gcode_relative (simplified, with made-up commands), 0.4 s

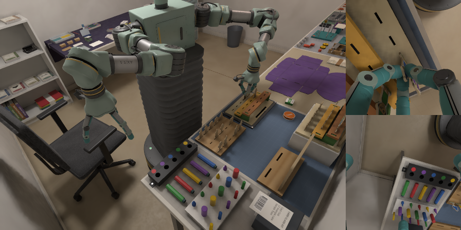R 428 -455 308, 0 0 -100, 0 100 0, 142, tips 0 -82 147, 71 41 147, -71 41 147. L 364 299 60, -5 -2 -100, -97 -25 6, 0, tips 0 10 146, 5 -4 145, -6 -4 145. Base. Camera 947 -486 781, -65 34 -68, 53 84 -9

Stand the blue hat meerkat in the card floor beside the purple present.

T2 M100 (thumb) 0.0 3.8 2.1
T2 M100 (index) 4.0 -2.1 3.0
T2 M100 (middle) -3.2 -2.1 3.1
